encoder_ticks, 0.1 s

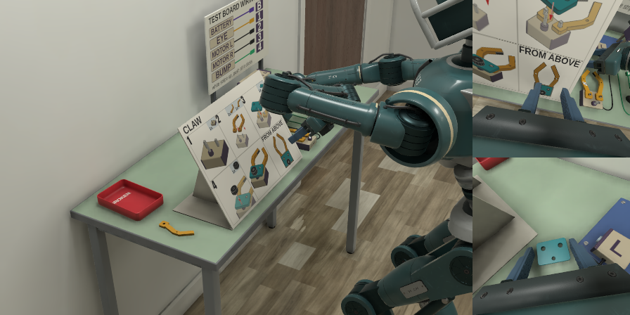R joints 74 8 -86 39 -67 44 -52, 668 23 16, 30 65 -70, 91 -42 0, 69. L joints 103 26 -114 125 48 -87 -62, 459 98 110, 68 15 -71, 21 -98 -1, 38. Torso joints 297. Base. Camera -498 1438 999, 57 -64 -50, -76 -65 -3
2885,2135,1067,2491,1288,2544,1461,69,3220,2339,750,3471,2595,1055,1343,38,297,0,0,2048

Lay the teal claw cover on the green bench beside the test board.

2899,2172,1053,2552,1276,2538,1499,68,3213,2303,769,3429,2626,1039,1350,38,297,0,0,2048
